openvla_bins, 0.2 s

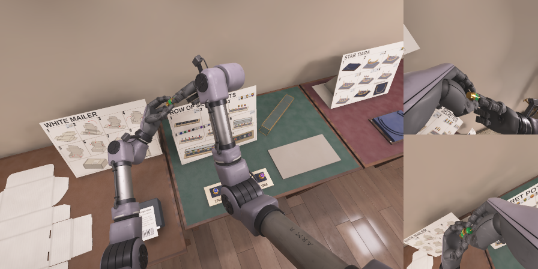R -91 -123 643, -84 44 32, 11 -44 89, 12, tips 15 33 124, 22 60 125, 5 60 124, -12 43 56, -28 40 51. L -114 -110 651, 87 -45 -22, 29 82 -49, 15, tips 14 -31 124, 22 -62 125, 5 -61 125, -12 -41 57, -27 -39 52. Base. Head -17 60. Camera 877, 0 -50 -87

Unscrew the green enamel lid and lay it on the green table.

128 129 127 167 109 116 0 128 128 128 128 128 128 128 128 128 128 128 128 128 128 128 127 128 128 99 143 135 0 129 128 128 128 128 128 128 128 128 128 128 128 128 127 127 128 128 128 128 128
